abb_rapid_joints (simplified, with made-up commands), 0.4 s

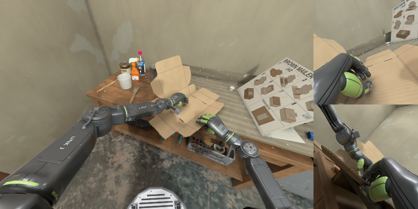R joints -17 33 12 112 116 -35 -87, 442 -258 99, 70 42 -58, 40 43 81, 0, tips 17 41 122, 22 56 124, 4 55 122, -12 56 122, -28 58 110. L joints 73 0 -99 58 -30 -6 128, 595 -215 101, 22 -61 -76, -64 50 -59, 8, tips 15 -37 123, 21 -61 126, 4 -61 125, -13 -61 121, -28 -63 109. Torso joints 378. Base. Head -2 44. Camera 101 -6 581, 72 -3 -69, -4 -100 0
T_ROB_R: MoveAbsJ [-17.1,32.6,12.3,111.6,116.5,-35.2,-86.6], v10, fine, tool0;
T_ROB_R: g_MoveTo 0.0;
T_ROB_R: Set_thumb [17.0,41.5,121.6];
T_ROB_R: Set_index [22.0,56.1,124.3];
T_ROB_R: Set_middle [3.8,54.9,122.4];
T_ROB_R: Set_ring [-12.2,56.0,121.8];
T_ROB_R: Set_little [-27.9,58.2,109.6];
T_ROB_L: MoveAbsJ [73.0,0.3,-99.2,58.0,-29.8,-6.1,128.3], v10, fine, tool0;
T_ROB_L: g_MoveTo 8.4;
T_ROB_L: Set_thumb [15.2,-37.3,122.7];
T_ROB_L: Set_index [21.3,-60.6,125.7];
T_ROB_L: Set_middle [4.1,-60.7,125.2];
T_ROB_L: Set_ring [-12.8,-60.7,121.4];
T_ROB_L: Set_little [-27.8,-63.1,108.9];
Set_torso [378.4];
Set_base [0.0,0.0,0.0];
Set_head [-2.3,44.1];

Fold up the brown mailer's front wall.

T_ROB_R: MoveAbsJ [-16.9,33.1,12.1,112.1,116.2,-34.6,-85.7], v20, fine, tool0;
T_ROB_R: Set_thumb [18.0,66.5,109.5];
T_ROB_R: Set_index [20.0,39.1,117.3];
T_ROB_R: Set_middle [4.8,50.9,121.4];
T_ROB_R: Set_ring [-12.2,54.0,121.8];
T_ROB_R: Set_little [-27.9,55.2,109.6];
T_ROB_L: MoveAbsJ [71.6,0.0,-98.9,57.1,-30.6,-5.4,127.8], v30, fine, tool0;
T_ROB_L: g_MoveTo 43.1;
T_ROB_L: Set_thumb [9.3,-3.0,125.1];
T_ROB_L: Set_little [-27.8,-63.2,108.9];
